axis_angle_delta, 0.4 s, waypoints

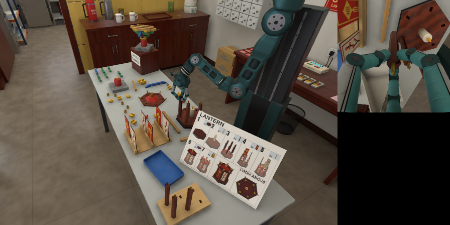R 241 -337 221, 0 2 -100, -85 53 1, 13, tips 0 -15 151, 13 7 152, -13 7 152. Base. Camera 963 339 896, -53 -57 -62, -74 67 2

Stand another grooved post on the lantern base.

position: -4.8 -3.7 -1.9; rotation: -0.06 0.03 -1.00 11.4; gripper: 1.4; thumb: 0.0 2.4 -1.4; index: -2.9 -1.7 -2.2; middle: 2.9 -1.8 -2.2
base: 0.0 0.0 0.0
